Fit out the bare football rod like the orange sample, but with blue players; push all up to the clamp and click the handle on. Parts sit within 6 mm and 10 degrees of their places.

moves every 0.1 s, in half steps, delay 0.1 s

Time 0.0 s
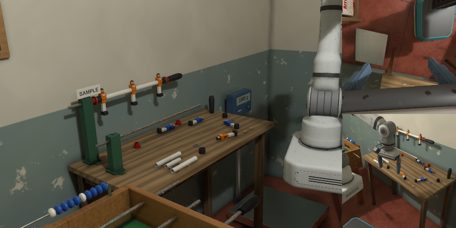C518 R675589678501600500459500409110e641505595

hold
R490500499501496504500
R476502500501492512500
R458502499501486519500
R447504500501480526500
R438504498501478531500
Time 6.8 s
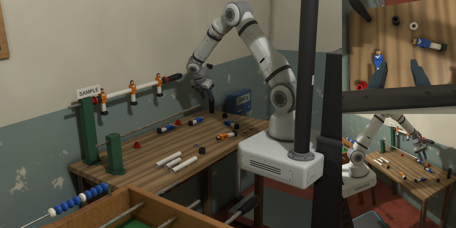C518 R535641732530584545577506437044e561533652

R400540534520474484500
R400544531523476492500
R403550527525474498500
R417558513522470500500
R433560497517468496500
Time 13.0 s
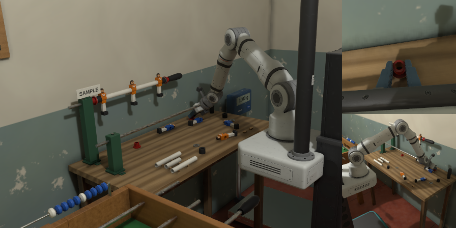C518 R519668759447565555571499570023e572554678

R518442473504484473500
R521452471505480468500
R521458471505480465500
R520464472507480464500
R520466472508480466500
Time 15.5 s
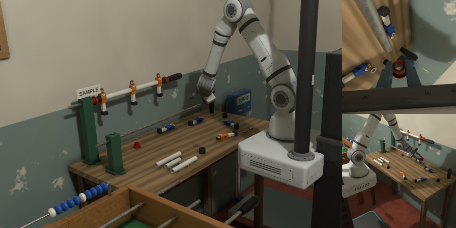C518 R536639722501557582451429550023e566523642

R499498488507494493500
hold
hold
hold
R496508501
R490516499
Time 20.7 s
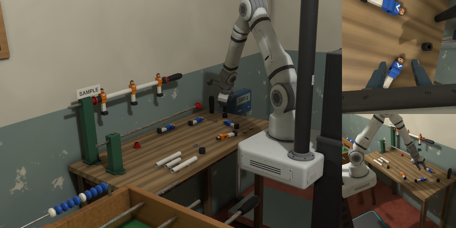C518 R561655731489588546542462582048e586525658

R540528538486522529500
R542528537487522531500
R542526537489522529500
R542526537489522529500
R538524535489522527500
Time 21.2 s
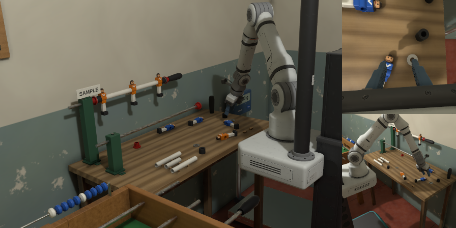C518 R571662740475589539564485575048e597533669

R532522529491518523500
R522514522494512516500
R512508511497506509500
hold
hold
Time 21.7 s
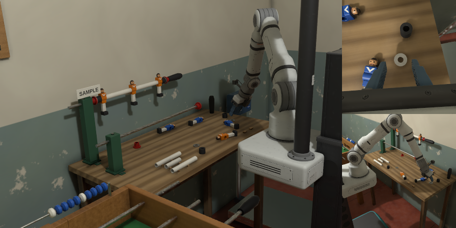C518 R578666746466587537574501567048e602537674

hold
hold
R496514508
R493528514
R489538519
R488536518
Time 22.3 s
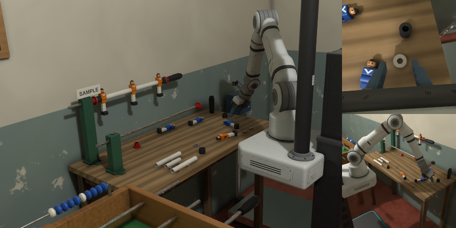C518 R577670748466587537574500568048e601541677

R489530512
R492522510
R496512505
hold
hold
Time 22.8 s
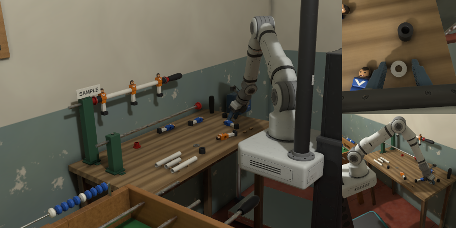C518 R574676750466587537574500568048e600546680

R500500500500500500477
hold
hold
hold
hold
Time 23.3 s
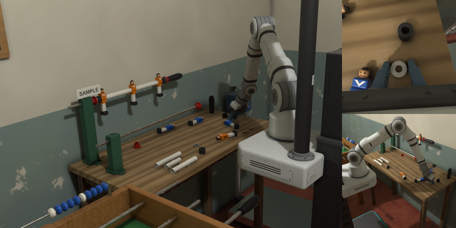C518 R574676750466587537574500568031e600546680

hold
R500494500
R498474497498500501500
R493450493496502505500
R480442482488502515500
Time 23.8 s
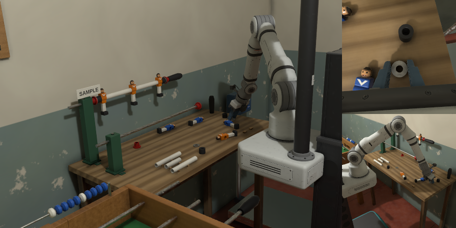C518 R574671750465587536574502567031e600542678

R469450472481504522500
R463464467475504527500
R460472466473504528500
R463480467470502527500
R464482469470502527500
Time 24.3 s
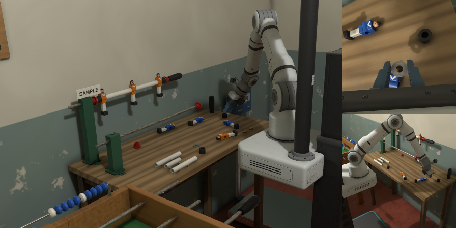C518 R565662742448583520573531561031e601539675

R464482469470502527500
R464480469470502527500
R464480469469502526500
R465480470468502524500
R465480470470502523500
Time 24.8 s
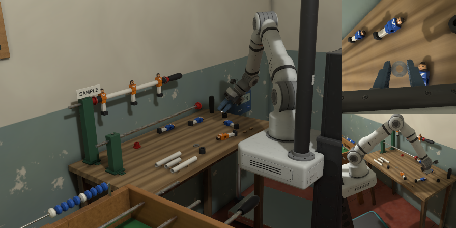C518 R556658734431572500564561547031e602541677

R467478472470500523500
R467478472468500524500
R468478471468500524500
R468478471468502524500
R469476472468502524500
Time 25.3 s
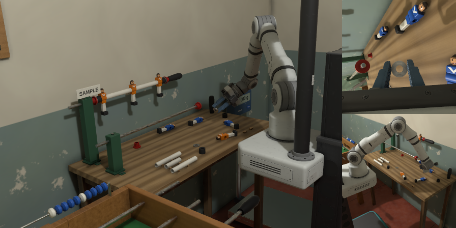C518 R548652727418555483550583527031e601546680

R468478474468500524500
R469476475468500524500
R470476474468500521500
R472476476468500521500
R472476476468500521500
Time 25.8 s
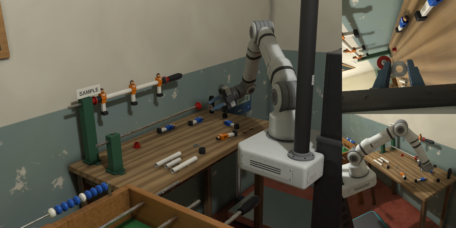C518 R540646720410532471533595502031e599552684

R473478477468500521500
R478480481476498518500
R484486487483498514500
R493494493490500507500
hold
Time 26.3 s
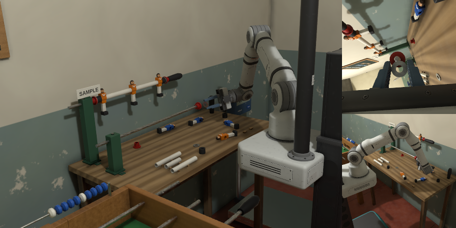C518 R535643716407513466520597483031e597556686

hold
hold
R492500506
R485500510
R479502512
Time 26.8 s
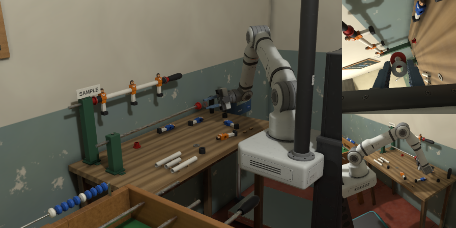C518 R534643717407513466520597483031e596557686

R481502511
R483500507
R487500502
R489500498
R491500494
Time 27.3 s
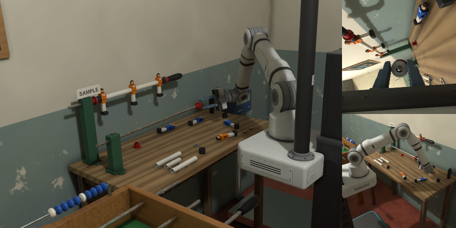C518 R530643718407513466520597483031e594558687

R491498490
R488498486
R485500481
R483500478
R484500480
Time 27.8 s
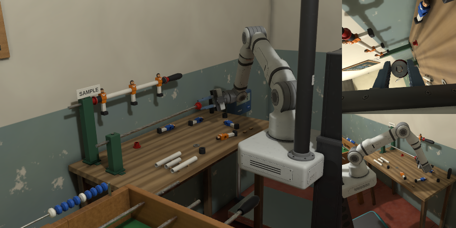C518 R527643714407513466520597483031e591556685

R488500486
hold
hold
hold
hold
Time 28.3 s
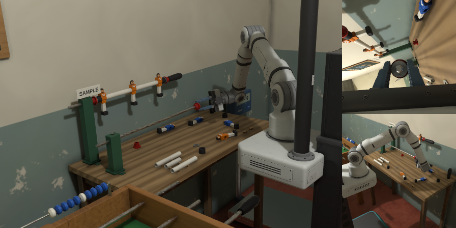C518 R525643713407513466520597483031e590556685

R500498500500500500514
hold
hold
hold
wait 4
R525496505501500497500
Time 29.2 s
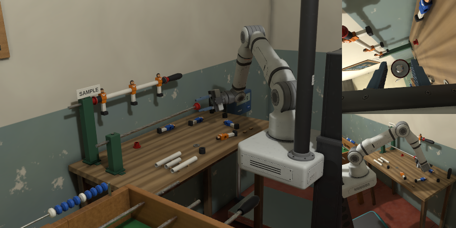C518 R525643713407513466520597483045e590556685

R548490504503500493500
R555486485505504482500
R536490457509506470500
R515496439511506463500
R501504434512506461500
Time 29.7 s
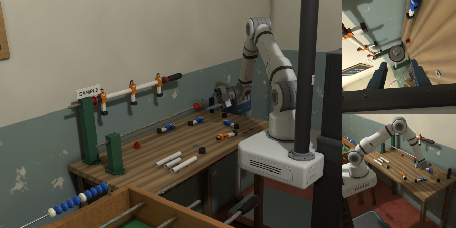C518 R534641706410531471536592487045e595542677

R494514437512506461500
R489518437512506461500
R486522440512506461500
R486522440514506459500
R486524440515506461500
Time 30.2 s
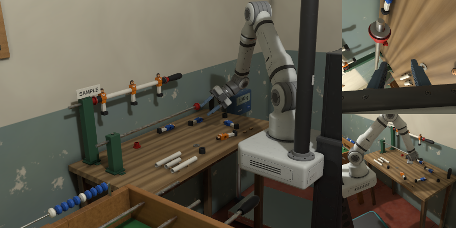C518 R531646691424563481565576494045e589527660

R487524438515506461500
R487524438515506461500
R487524438516506463500
R489526437516506463500
R491526436519506463500
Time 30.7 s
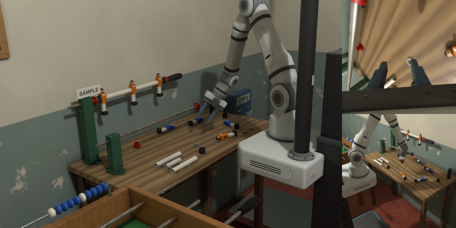C518 R528652676448585495585552498045e581518643

R492526435521504464500
R493526432521504464500
R493528432523504465500
R493528432525504469500
R496528430528504469500
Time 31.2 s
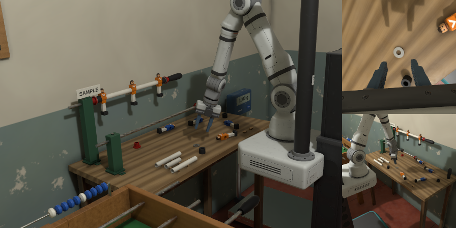C518 R526658659475596515597525502045e569516628

R498528429529502471500
R500528428530502473500
R501526430530500477500
R505518439527500482500
R505512453521498488500
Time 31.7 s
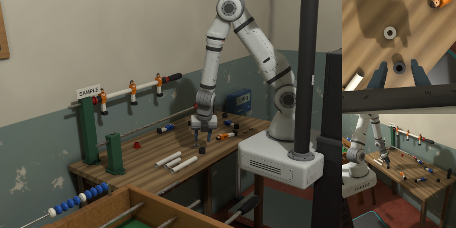C518 R525665641496592539600503504045e553521612

R505506475
R502504492503500498500
hold
hold
hold
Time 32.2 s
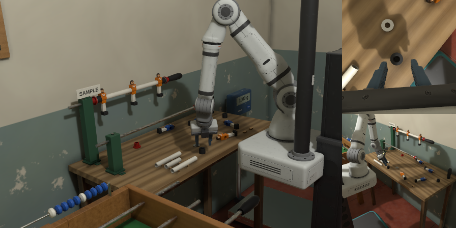C518 R526666638498590544600500504045e550522608

R496514505
R492530513
R492540517
R496536519
R500530514
R499522510
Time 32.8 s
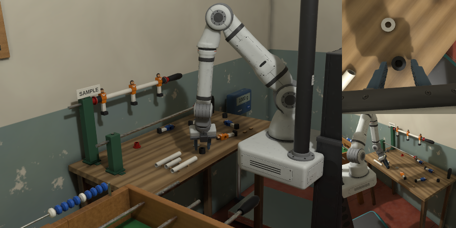C518 R525673641498590544600500504045e542529613

R499512506
hold
R501500502
hold
hold
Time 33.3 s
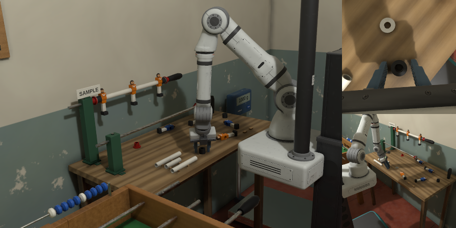C518 R525675642498590544600500504045e541531614

R500500500500500500477
hold
hold
hold
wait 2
R501486502
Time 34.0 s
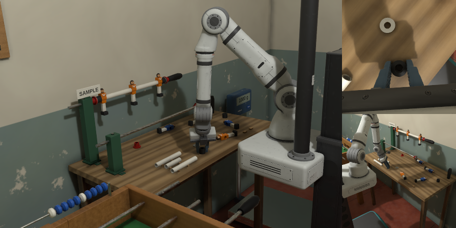C518 R524675642498590544600500504028e541531614

R501460504498500501500
R504444517490502507500
R509442535481504515500
R511454553473506521500
R511466560470506523500
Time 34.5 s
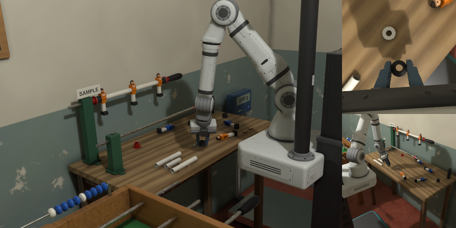C518 R526665647493593536600507502028e557520619

R511476560468506524500
R511480560469506526500
R513480559471506525500
R511478560471506525500
R511478560470504523500
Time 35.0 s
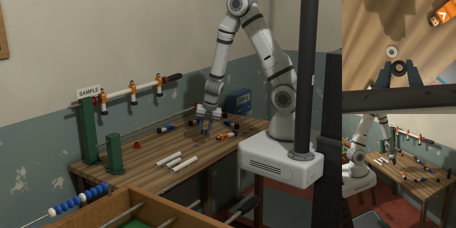C518 R529659663474596511596527493028e572517634

R513478562468504524500
R513478562468506524500
R513476562468506524500
R514476560470504523500
R515474562470504523500
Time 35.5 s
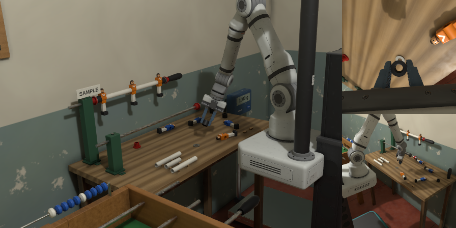C518 R532653678455588487589542479028e582520648

R516474564468504524500
R515474565468504524500
R515474565468504524500
R516472564467504522500
R515472565467504522500
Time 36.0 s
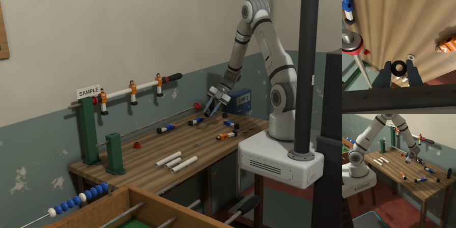C518 R537647694439571466579550464028e589530664

R513472566467502522500
R506476566468502521500
R498480564468502521500
R490486557472502519500
R487492545478502515500
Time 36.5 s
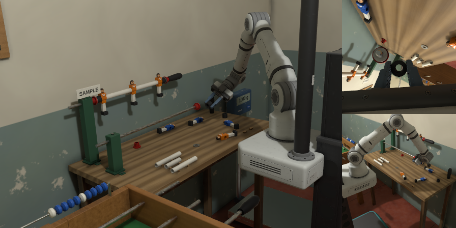C518 R538641711427547450569551448028e593546679

R489494529488502511500
R493496512494500506500
R498498504
hold
hold
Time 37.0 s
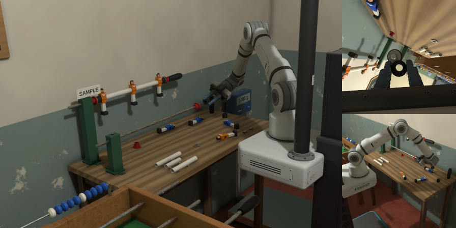C518 R537640716424538447565550443028e593551683

R492506503
R485512510
R479516512
R481514511
R484510506502502499500
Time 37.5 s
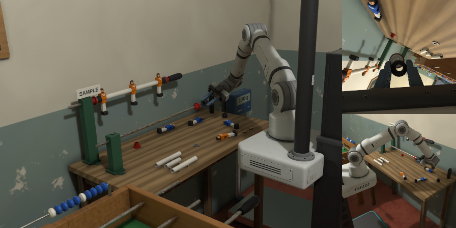C518 R533643718425538447565550444028e591554684

R488508503
R492504498
R491502494
R491498490
R488498486
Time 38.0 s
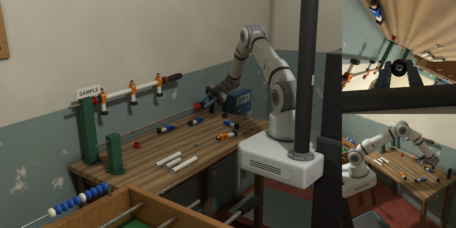C518 R531644717424539448565550443028e589555684

R485498481
R482500476
R474500469
R472500466
R477500472
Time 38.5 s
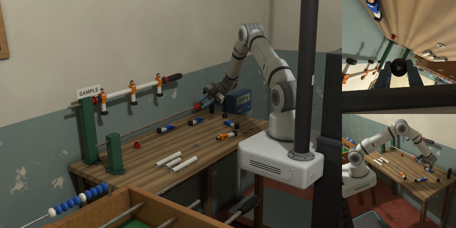C518 R526644712424539448565550443028e586552681

R487500485
R496500493
hold
hold
hold
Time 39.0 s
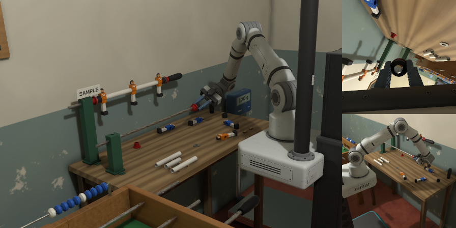C518 R523644709424539448565550443028e585551681

R500500500500500500515
hold
hold
hold
hold
hold
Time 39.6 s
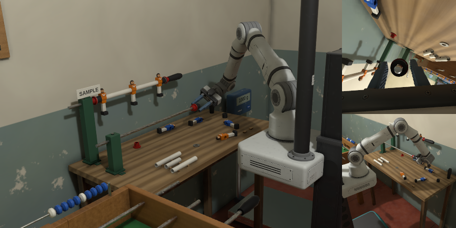C518 R523644709424539448565550443043e585551681

hold
hold
hold
R519488514499500498500
R535478530498502497500
R536466550497508488500
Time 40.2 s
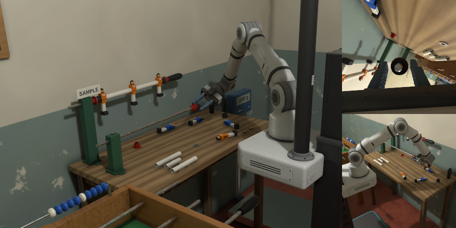C518 R526642711424539448565549443043e587550681

R520462561495516479523
R495466561495520472500
R476476554494522470500
R459492542494522470500
R445506530494524470500
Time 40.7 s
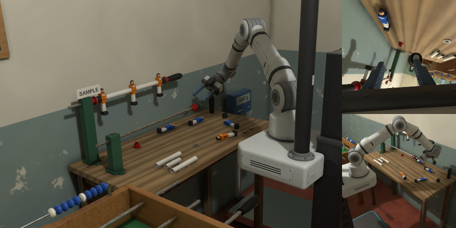C518 R525635725427554458564532430064e587547679

R438522515494524470500
R431534505495526472500
R428542498495526472500
R430546492495526472500
R430548489495526472500
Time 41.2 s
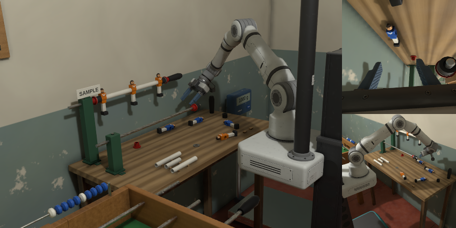C518 R508644727435570470553513416066e576547675

R431550487497528473500
R432554481497528473500
R436558476498528475500
R439560471500528476500
R447558468500528478500
